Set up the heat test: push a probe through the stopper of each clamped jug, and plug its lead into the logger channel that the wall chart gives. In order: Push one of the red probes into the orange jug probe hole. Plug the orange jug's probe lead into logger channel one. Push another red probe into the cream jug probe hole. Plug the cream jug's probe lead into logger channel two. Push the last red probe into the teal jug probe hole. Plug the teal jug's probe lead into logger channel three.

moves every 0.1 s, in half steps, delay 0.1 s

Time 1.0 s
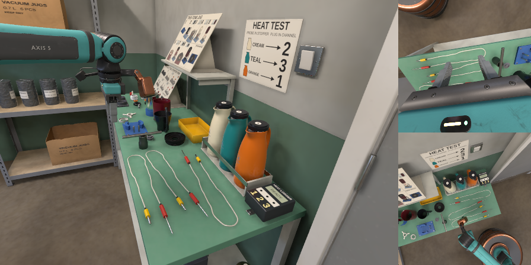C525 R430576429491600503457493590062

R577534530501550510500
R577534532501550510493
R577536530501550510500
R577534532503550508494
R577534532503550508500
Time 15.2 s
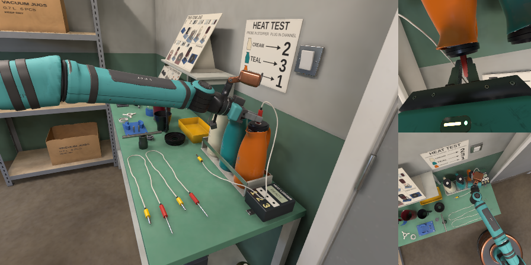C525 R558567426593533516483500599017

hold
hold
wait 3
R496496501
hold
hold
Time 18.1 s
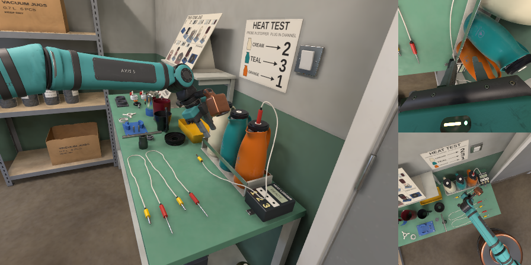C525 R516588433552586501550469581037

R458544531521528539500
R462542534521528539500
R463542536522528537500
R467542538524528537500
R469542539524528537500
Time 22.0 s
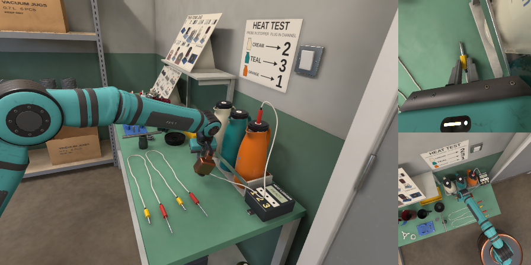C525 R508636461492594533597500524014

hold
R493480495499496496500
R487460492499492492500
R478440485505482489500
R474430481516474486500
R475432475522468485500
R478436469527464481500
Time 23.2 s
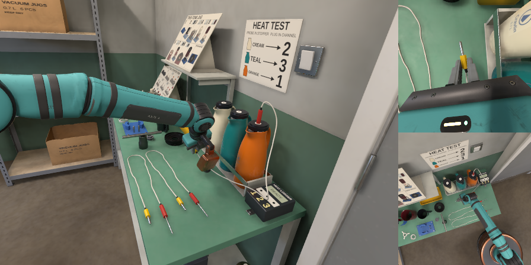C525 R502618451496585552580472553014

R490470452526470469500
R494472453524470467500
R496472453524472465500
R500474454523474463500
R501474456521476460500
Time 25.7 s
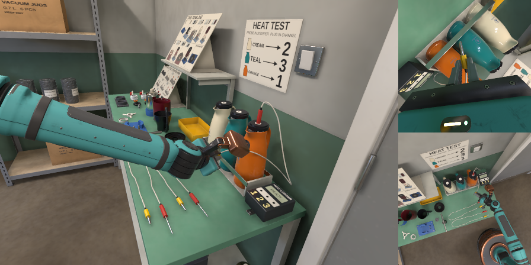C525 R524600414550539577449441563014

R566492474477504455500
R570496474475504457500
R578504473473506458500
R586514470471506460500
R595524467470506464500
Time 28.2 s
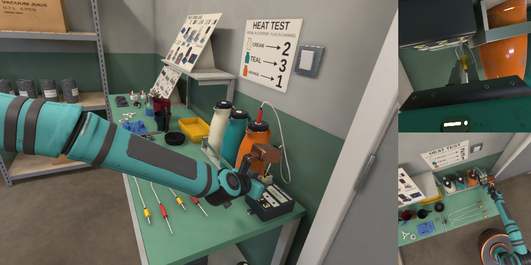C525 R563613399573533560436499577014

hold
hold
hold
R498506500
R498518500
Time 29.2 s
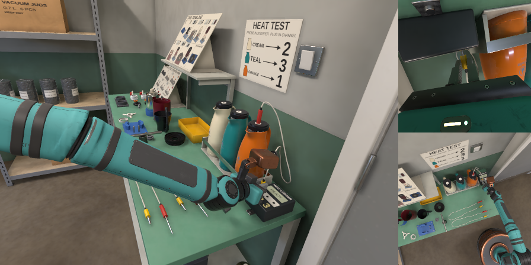C525 R563618399573532561436500577014

hold
R500512500
hold
hold
hold
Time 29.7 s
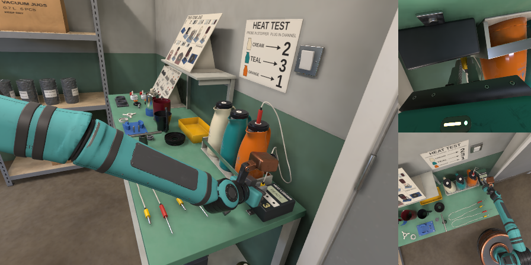C525 R563620399573532560436500577014

hold
R500502498
R500496498
hold
hold
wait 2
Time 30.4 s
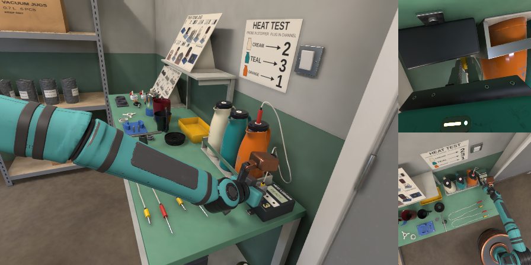C525 R563620399573533560436500577014

R498494498498500500510
R498494498498500500507
R498494500
R498496502500500500500
hold
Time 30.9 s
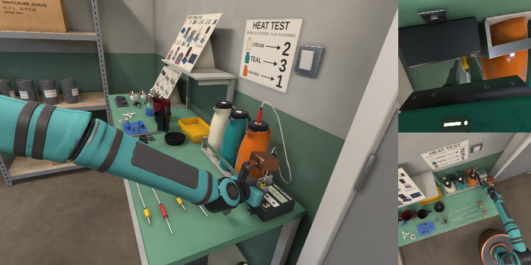C525 R564620399573534560436500577021

hold
hold
R483490488
R467482474498498500500
R445462459497492496500
R431446453491486491500
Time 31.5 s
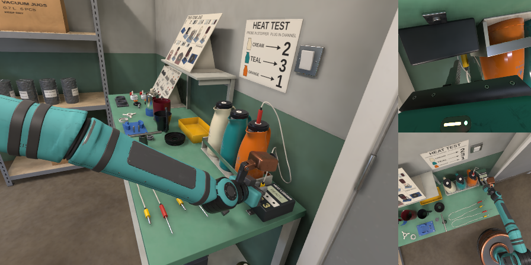C525 R561619397572534560436500577021

R428440461487478488500
R430440477485470488503
R436448494481466490500
R441456505481464492500
R444462513479462491500
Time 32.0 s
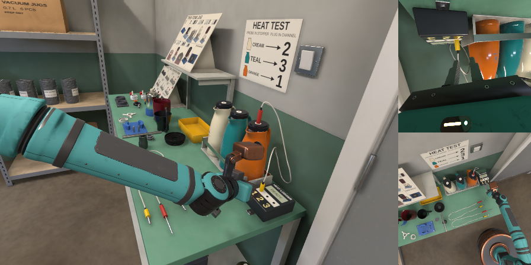C525 R547608392562535570423514562024

R446468515477462493500
R446472515474462495500
R446474515472462495503
R444478515470462496500
R446482513468464498500
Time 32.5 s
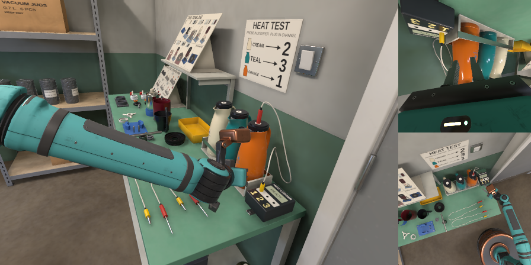C525 R537603396545546577411526537027

R446484513466464498500
R446488512464466500500
R446490510462468499500
R449494508460470499500
R449496508460470499500
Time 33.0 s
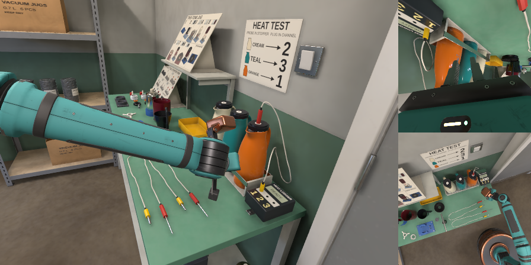C525 R527601398530563572406532511027

R451500506458472501503
R453502504456474501500
R453506504456476501500
R453508504454478498500
R455510503454480498500
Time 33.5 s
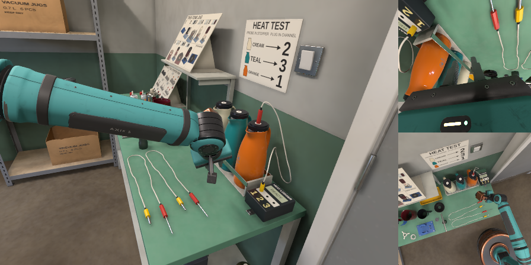C525 R518602399517582555406531484030

R455510503454482498500
R458512501452484498500
R460514501452484496500
R460516501452486496500
R462520499452488494500
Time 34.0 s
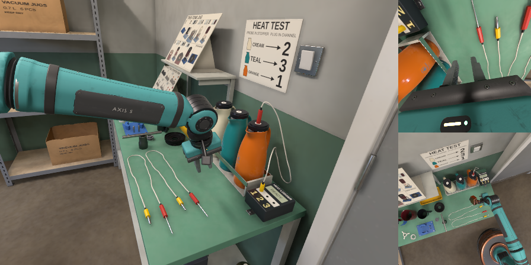C525 R510605400513595528410523464030

R466524496450488494500
R470532494450490494500
R477540491450490494500
R481550488450492494500
R488556486452494494500
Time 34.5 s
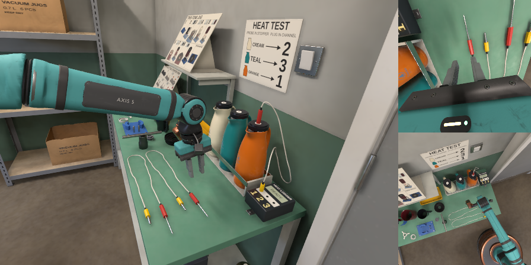C525 R504613399516598493414511450030

R494556485456496497500
R498552484464496498500
R499536488476498499500
hold
hold
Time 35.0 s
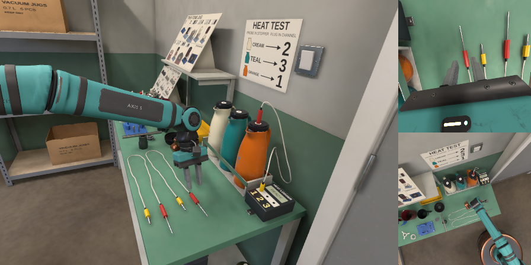C525 R504622397518594472415500447030

hold
hold
R500514496
R503530492500502500500
R505550491500504500500
R505562491
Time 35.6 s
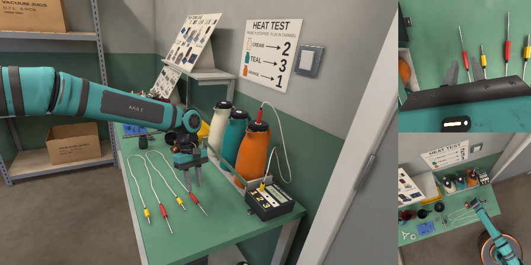C525 R504624396518594471415500447030

R503560492
R499550494
R498530498
hold
R498506500
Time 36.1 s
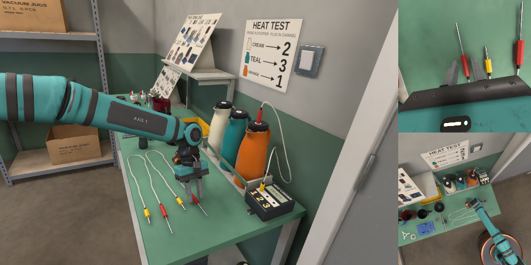C525 R505635395517594471414500449030

R498500500500500500470
hold
hold
hold
hold
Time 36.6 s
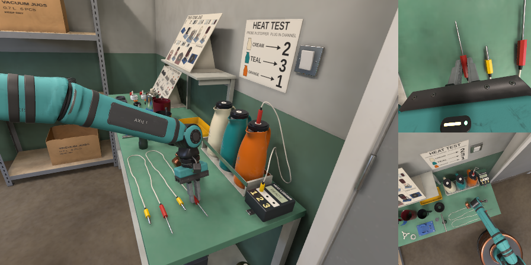C525 R505636395517594471414500449014

hold
R498476500504504499500
R498452504510508497500
R499420512521514495500
R499400524529520493500
R501394538535524492500
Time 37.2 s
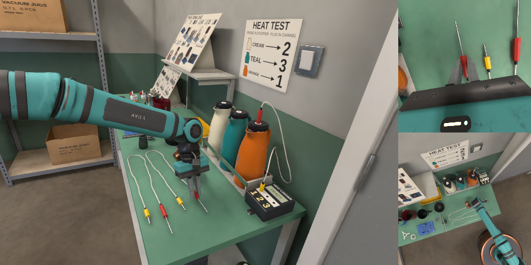C525 R505627396517596478411506454014

R502400551539528491500
R503408559541528491500
R504414563543530491500
R506418565543528491500
R506418567543530491500
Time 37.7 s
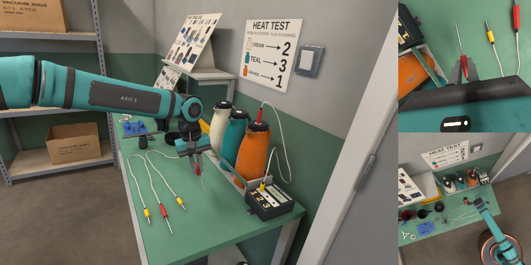C525 R506609407521598501405521477014

R506418567544528489500
R506418567542530489500
R506418565542528489500
R506418565543528491500
R506416565543528491500
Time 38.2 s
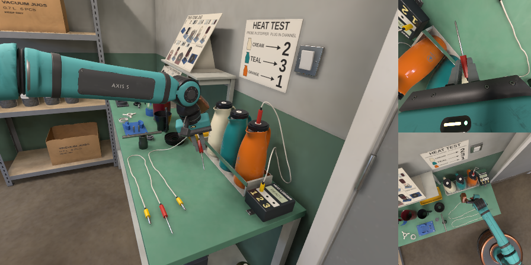C525 R508593421530592523405530503014

R506416565543530491500
R506416565544530489500
R506414563544530489500
R506414563544528489500
R507414561542528489500
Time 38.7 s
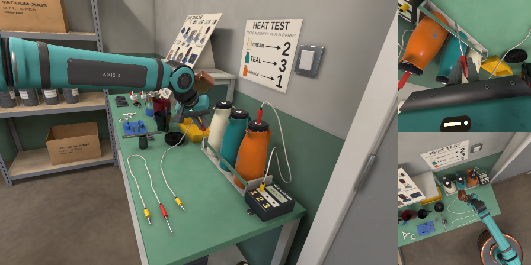C525 R510577434543581541411531532014

R507414561541528491500
R509414562543530491500
R509412562544530489500
R509414562544530489500
R507414561544528489500
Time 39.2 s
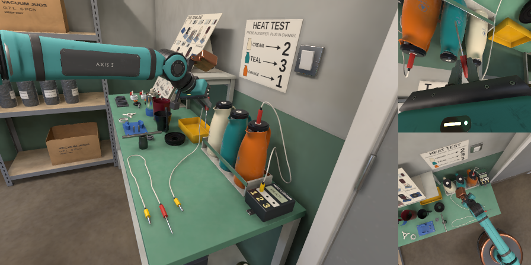C525 R512562445556566551420525555014

R511416562544528489500
R518422569544528489500
R529432574542528489500
R546450586539528491500
R559470592537526491500
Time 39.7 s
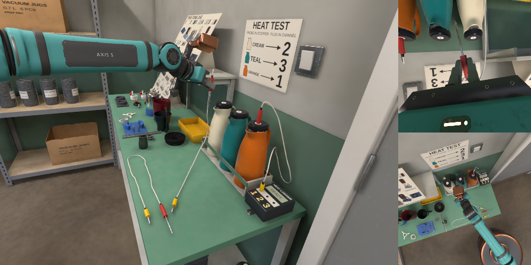C525 R516547458570546554435511575014

R560486582531520492500
R550498567523514495500
R531500540
hold
R505498505502502498500
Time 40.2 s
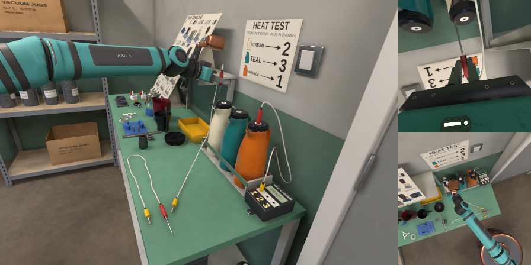C525 R526546472578534552444500583014

hold
hold
hold
hold
hold
R507500511
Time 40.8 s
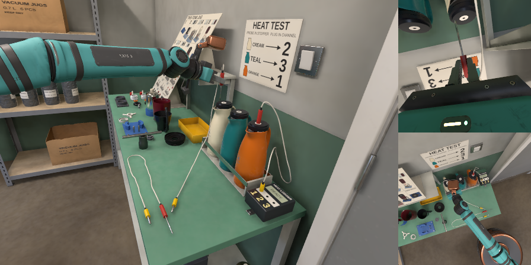C525 R527546472578534552445500583014

R515504526
R525508541
R529512546
R525512541
R518514530
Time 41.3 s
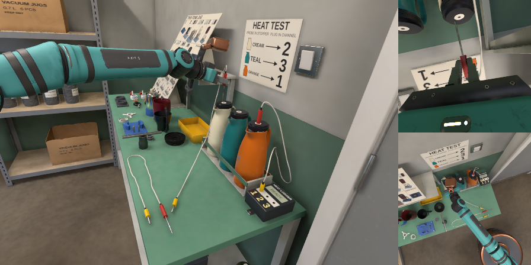C525 R531547478578534552445500583014

R510516519
R503518508
R500514504
hold
hold
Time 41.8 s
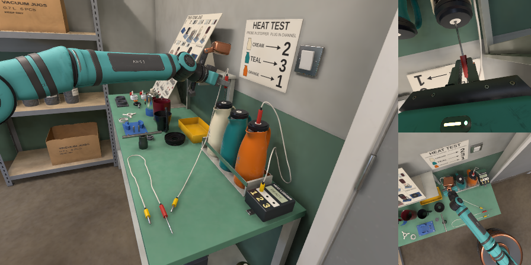C525 R533551481578534552445500583014

hold
hold
R500514500
R500532500
R500552500
R500562500
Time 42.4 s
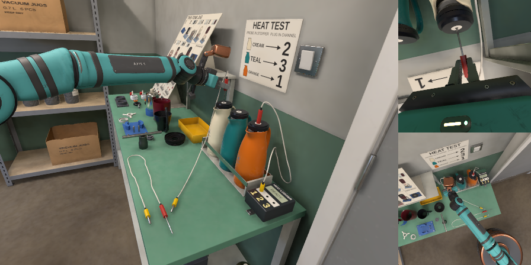C525 R533554481578534552445500583014

R498564500
R500566500
R500562500
R500552500
hold
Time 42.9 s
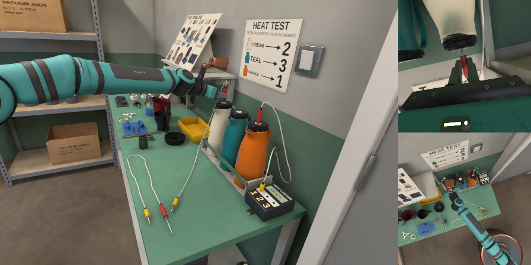C525 R533566481579532553444500583014

R500522500
hold
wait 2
R500502500
R500496500
R500494500
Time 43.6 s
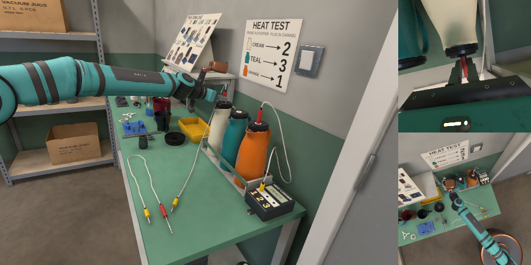C525 R533567481579533552445500583014

hold
hold
hold
R500494500500500500512
hold
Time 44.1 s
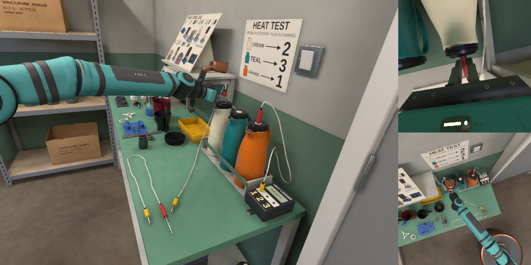C525 R533567481578533552445500583014

hold
hold
hold
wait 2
R481492488
R463488473498500502500
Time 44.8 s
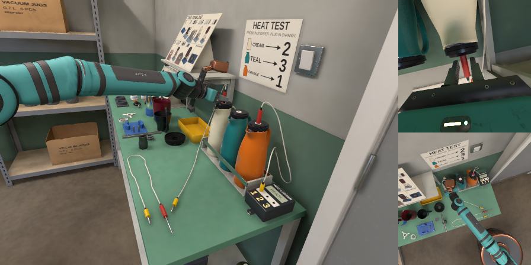C525 R533567481578533552445500583026

R437484452488502501500
R424490432476502501500
R427504419466504502500
R441522410459506505500
R455540408455506509500
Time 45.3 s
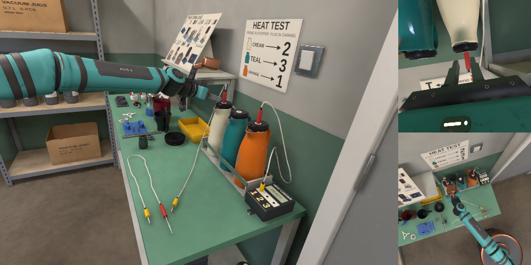C525 R522565473579538548445508583026

R461548407450506510500
R465552407450504512500
R465552405450502514503
R467554405451500518500
R465552405451500520500
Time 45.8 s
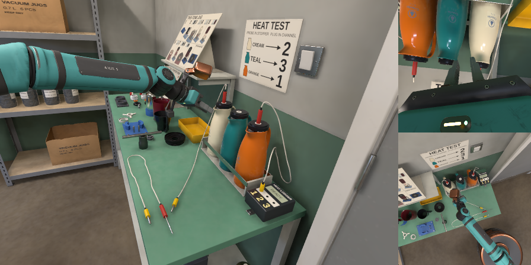C525 R514575455577556530447531579029

R465552405451498522500
R465554407453496524500
R465550407454494527500
R463550409456492529500
R463550411458490531500
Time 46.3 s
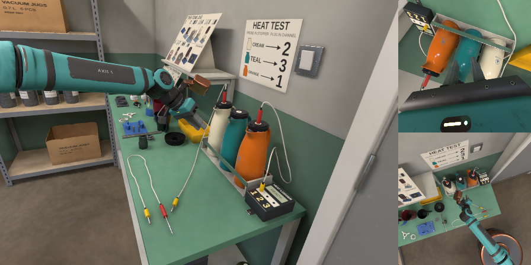C525 R508586436567574511439546565029

R465550411460490533500
R465548411461490536500
R464548413463488536500
R462546415467486538500
R464546417469486540500
